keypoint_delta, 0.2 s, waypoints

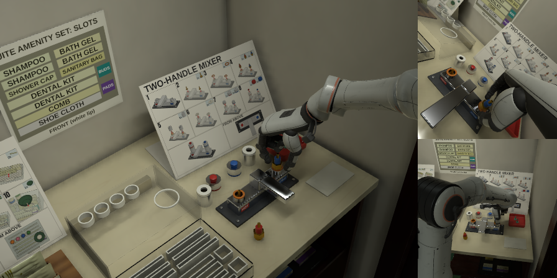R 146 882 945, 1 100 0, -83 1 56, 22, tips 21 36 177, 22 97 178, 9 62 105, -14 57 94, -30 55 85. Base. Camera 964, -4 64 77, 100 6 0

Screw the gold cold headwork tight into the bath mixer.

R500500501500500510498499487t500499500i499500500m500500500r500500499l500500500 B500500500
